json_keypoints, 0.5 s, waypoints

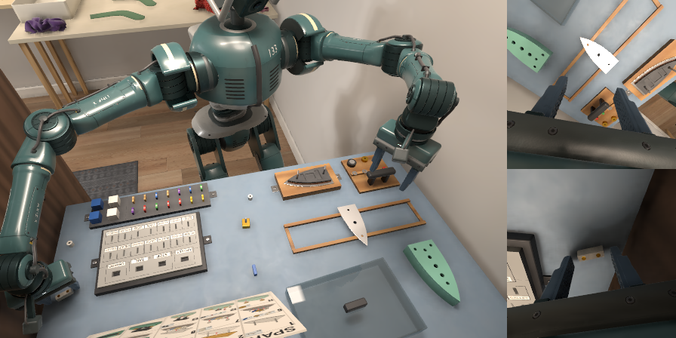R 366 -647 24, -21 -2 -98, 10 -100 0, 52. L 559 120 231, 0 -1 -100, -97 -25 0, 66. Base. Camera 804 -359 743, -59 31 -74, 47 88 0
{"right": {"points": [391.4, -644.4, 140.8, 362.5, -611.5, 23.5, 369.7, -682.8, 23.6]}, "left": {"points": [558.8, 120.7, 351.4, 517.4, 109.0, 231.4, 600.4, 130.1, 231.3]}, "base": [0.0, 0.0, 0.000]}

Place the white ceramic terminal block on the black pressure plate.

{"right": {"points": [391.0, -644.0, 136.0, 362.6, -614.6, 18.6, 369.2, -679.0, 18.7]}, "left": {"points": [557.9, 120.5, 351.4, 517.3, 108.9, 231.2, 600.0, 131.1, 231.7]}, "base": [-0.3, -0.2, 0.000]}
